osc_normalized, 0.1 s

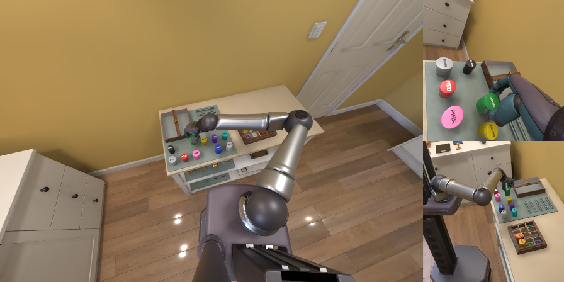R 448 286 108, 0 0 -100, 47 88 0, 33, tips 16 23 124, 24 71 125, 6 70 125, -10 40 60, -21 39 54. Base. Camera 11 157 812, 51 2 -86, 4 -100 0

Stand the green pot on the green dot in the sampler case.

[0.048, -0.122, 0.032, 0.000, 0.000, 0.000, 0.63, 0.000, 0.000, 0.000, 0.000, 0.000, 0.000, 0.000, 0.000, 0.000, 0.000, 0.006, -0.011, 0.000, 0.000, 0.000, 0.000, 0.000, 0.000]
